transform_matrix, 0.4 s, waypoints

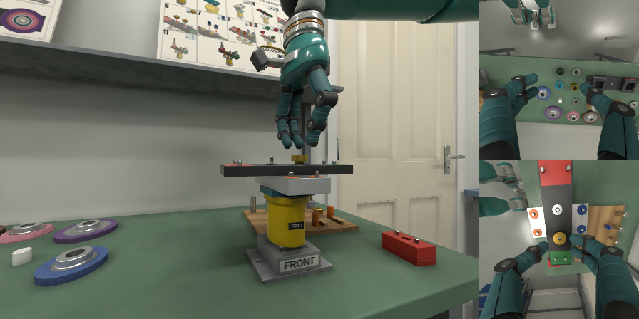R 397 -201 194, 1 0 -100, 99 -10 1, 32, tips 0 -25 145, 12 24 146, -12 24 146. L 320 210 233, 0 -1 -100, 4 100 -1, 64, tips 0 41 145, 12 -40 147, -12 -40 147. Base. Head -18 0. Camera 185 -28 159, 95 -31 0, -31 -95 0
right matrix: 0.105 0.994 0.008 0.397 0.995 -0.105 0.003 -0.201 0.004 0.008 -1.000 0.194; gripper: 0.032; thumb: 0.000 -0.025 0.145; index: 0.012 0.024 0.146; middle: -0.012 0.024 0.146
left matrix: -0.999 0.042 0.003 0.320 0.042 0.999 -0.010 0.210 -0.003 -0.010 -1.000 0.233; gripper: 0.064; thumb: 0.000 0.041 0.145; index: 0.012 -0.040 0.147; middle: -0.012 -0.040 0.147
base: 0.000 0.000 0.000
head: -0.315 0.001

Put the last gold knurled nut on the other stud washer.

right matrix: -0.235 0.972 0.006 0.423 0.972 0.235 0.007 -0.250 0.005 0.007 -1.000 0.195; gripper: 0.031; index: 0.012 0.023 0.146
left index: 0.012 -0.039 0.147; middle: -0.012 -0.039 0.147
head: -0.313 0.001
